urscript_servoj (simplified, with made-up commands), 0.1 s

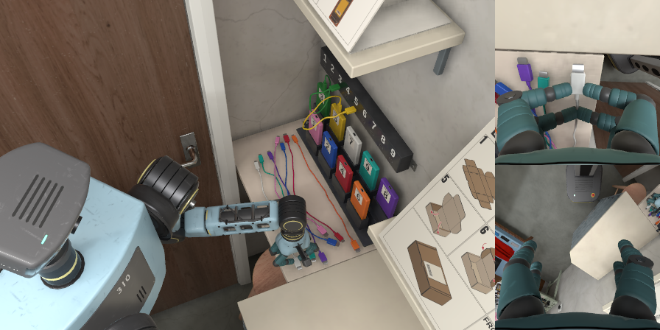R joints 150 29 -103 96 144 -103 -23, 330 -82 565, 0 0 -100, 0 100 0, 112, tips 19 -66 131, 19 66 131, -19 66 131, -19 -66 131. L joints -24 4 34 118 18 -98 23, 251 418 20, 2 -1 -100, -63 -78 -1, 9, tips 19 12 106, 19 -13 107, -19 -6 106, -19 4 106. Torso joints 850. Base. Camera 502 -124 1240, -34 50 -80, 87 49 -6
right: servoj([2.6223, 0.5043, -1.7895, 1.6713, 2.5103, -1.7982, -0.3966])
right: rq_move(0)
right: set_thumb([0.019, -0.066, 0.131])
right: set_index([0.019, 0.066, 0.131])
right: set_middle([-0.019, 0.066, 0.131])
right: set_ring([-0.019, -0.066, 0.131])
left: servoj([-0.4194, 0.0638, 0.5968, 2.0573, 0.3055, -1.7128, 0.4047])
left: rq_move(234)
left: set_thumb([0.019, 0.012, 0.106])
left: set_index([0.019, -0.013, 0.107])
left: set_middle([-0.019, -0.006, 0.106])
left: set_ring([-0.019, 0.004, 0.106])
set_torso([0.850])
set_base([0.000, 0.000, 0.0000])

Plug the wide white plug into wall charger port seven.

right: servoj([2.6212, 0.5040, -1.7900, 1.6708, 2.5096, -1.7976, -0.3973])
left: servoj([-0.4170, 0.0659, 0.5974, 2.0626, 0.3067, -1.7236, 0.4071])
left: rq_move(255)
left: set_thumb([0.019, 0.002, 0.099])
left: set_index([0.019, 0.004, 0.093])
left: set_middle([-0.019, 0.009, 0.093])
left: set_ring([-0.019, -0.010, 0.093])
